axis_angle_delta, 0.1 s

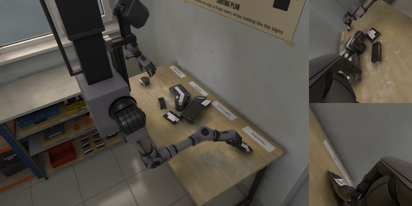R 589 -328 45, 39 -57 -72, 86 -5 50, 0, tips 15 35 124, 21 52 126, 5 49 124, -12 43 56, -28 40 51. L 422 479 157, 17 4 -98, -26 97 0, 96, tips 15 10 124, 26 -103 125, 5 -103 125, -16 -103 122, -39 -100 104. Base. Camera -110 -826 1075, 30 69 -66, 88 -47 -9

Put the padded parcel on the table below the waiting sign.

right position: -1.0 0.0 -0.9; rotation: -0.50 0.76 -0.41 0.1; gripper: 0.0; thumb: 0.1 1.3 -0.4; index: -0.1 -0.8 -0.3; middle: 0.0 -0.4 -0.2; ring: 0.0 0.0 0.0; little: 0.0 0.0 0.0
left position: 0.0 0.0 0.0; rotation: -0.15 0.25 0.96 0.1; thumb: 0.0 0.0 0.0; index: 0.0 0.0 -0.1; middle: 0.0 0.0 0.0; ring: 0.0 0.0 0.0; little: 0.0 0.0 0.0
